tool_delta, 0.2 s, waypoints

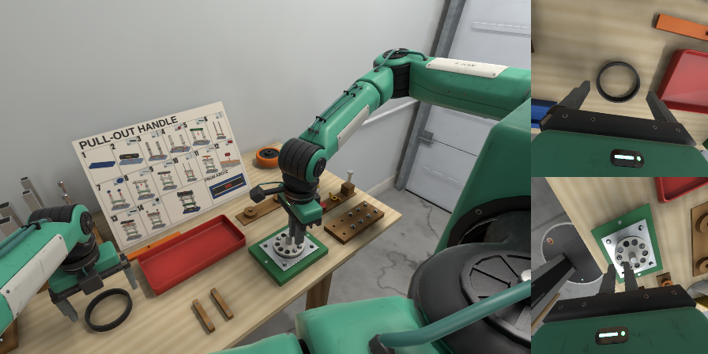R 62 506 478, -1 100 1, -42 -1 91, 16. L -346 551 352, 1 100 1, 80 -1 60, 106. Base. Camera 598, -1 58 82, 100 2 0

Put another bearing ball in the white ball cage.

R481502499500500500503 L500500500
